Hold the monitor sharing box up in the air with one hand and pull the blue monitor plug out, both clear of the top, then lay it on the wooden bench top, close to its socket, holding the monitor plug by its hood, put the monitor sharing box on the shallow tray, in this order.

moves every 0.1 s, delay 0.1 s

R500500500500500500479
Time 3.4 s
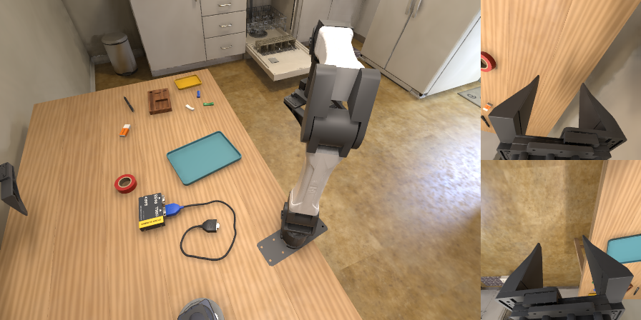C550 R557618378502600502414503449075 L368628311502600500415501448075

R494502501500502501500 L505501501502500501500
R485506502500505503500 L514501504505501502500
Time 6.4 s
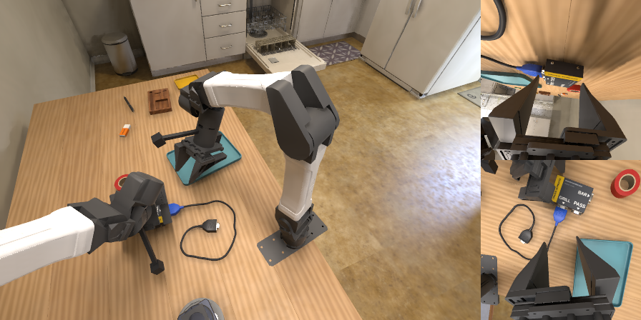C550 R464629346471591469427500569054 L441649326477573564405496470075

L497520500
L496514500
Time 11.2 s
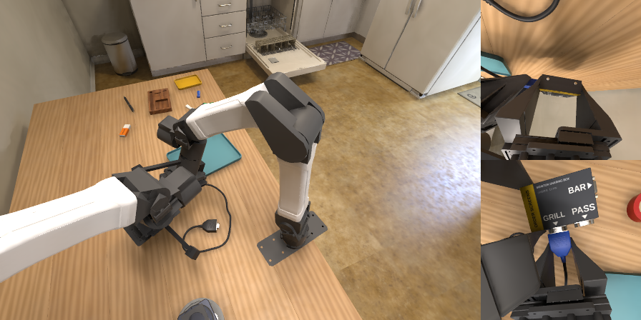C550 R452643333470590468429501570033 L444639319446571545430493428065

R533524529508514479500 L438494453479494526500
R533523525508508481500 L440494451475498528500
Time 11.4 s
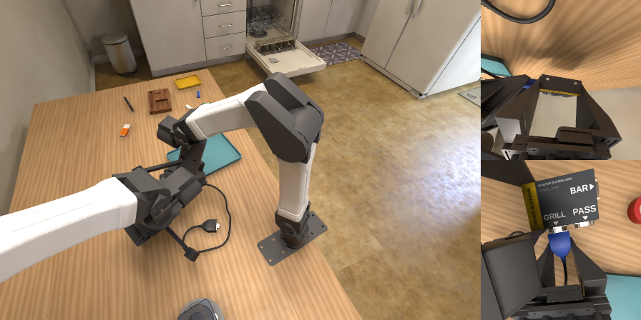C550 R453643333470590468429501570033 L444639319446571545431493428065

R534522519510498484500 L441492447470505530500
R534523523509504482500 L440492449473501529500
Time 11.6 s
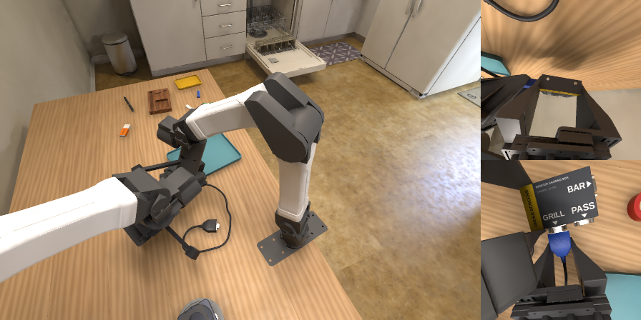C550 R452643333470590468429502571033 L444639319446571545431493428065

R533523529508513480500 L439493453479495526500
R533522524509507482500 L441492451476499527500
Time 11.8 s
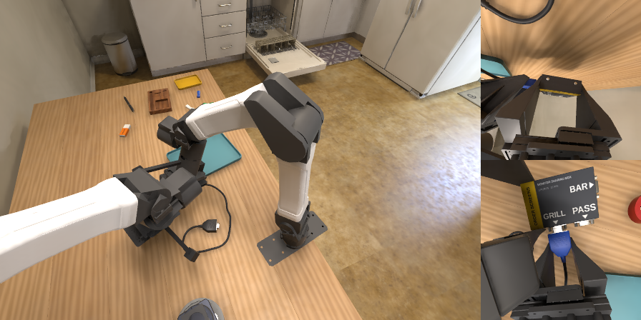C550 R453644333470590468429502571033 L444640318445571545431492428065

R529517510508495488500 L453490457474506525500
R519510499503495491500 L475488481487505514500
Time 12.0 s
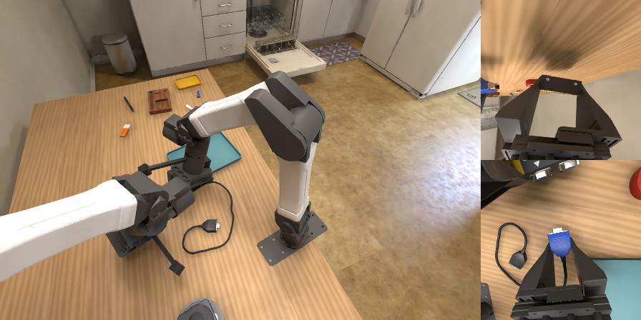C550 R457647338476594475432502574033 L434640309435569533434470432065

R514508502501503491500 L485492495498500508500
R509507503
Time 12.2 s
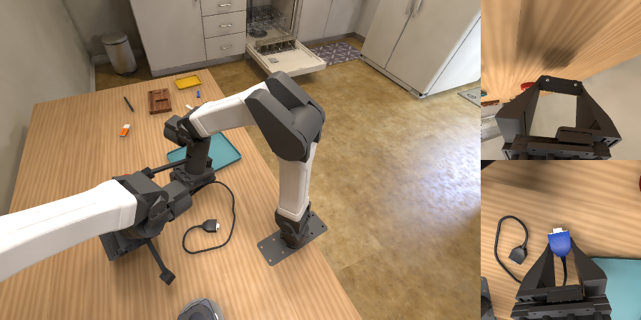C550 R459648338479595475431504572033 L432639306433568530434463435065

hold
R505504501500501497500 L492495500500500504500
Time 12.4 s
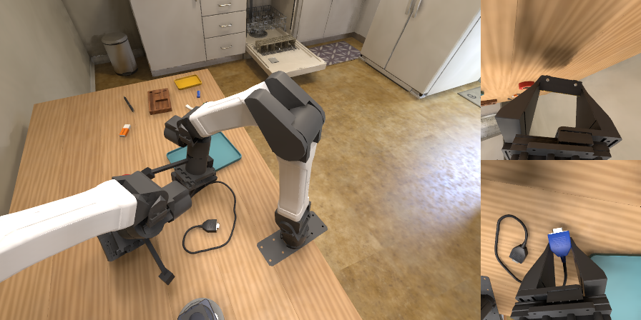C550 R460648339481595476432505574033 L431639306432567530435462434065

hold
R505505500 L492495500501500503500
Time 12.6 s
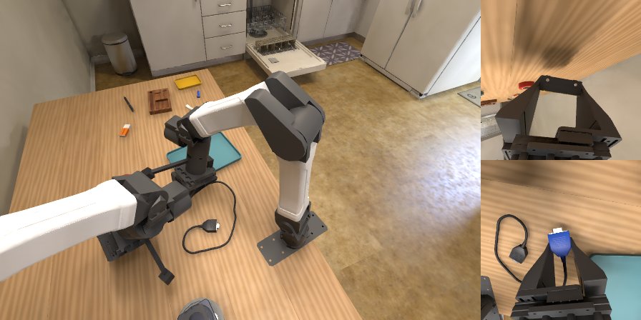C550 R459648339481595476433505574033 L431639306432567529435462434065

R502509498498499500500 L494494501504500501500
R499515495497498504500 L495492503507500497500
